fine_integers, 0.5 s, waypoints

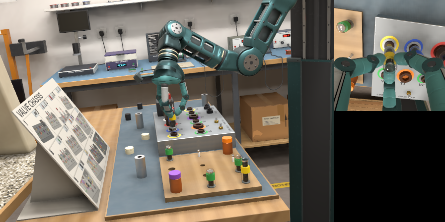R 495 -188 137, 0 0 -100, -89 -46 0, 15, tips 0 -15 151, 14 8 152, -13 7 151. Base. Camera 1274 640 452, -65 -71 -26, -71 69 -10
49461,-18849,13723,-26857,16253,-16,1464,0,-1531,15127,1446,835,15161,-1287,743,15139,0,0,0

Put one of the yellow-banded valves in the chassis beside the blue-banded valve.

49566,-18880,12945,-26871,16264,32,36,0,159,14153,-784,-425,13639,926,-506,13633,1,1,-1
